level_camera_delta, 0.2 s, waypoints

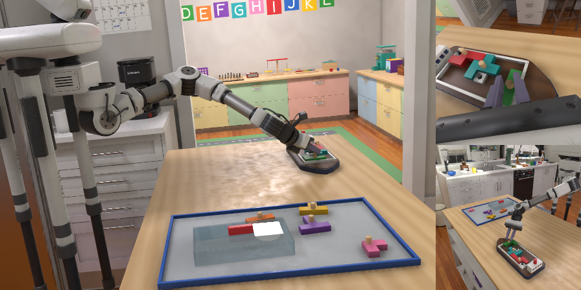R 308 460 1508, 70 58 42, 52 -1 -85, 20. Base. Camera 525, -2 26 97, 100 9 0

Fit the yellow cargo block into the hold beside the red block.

R493480475500504500500 B500500500
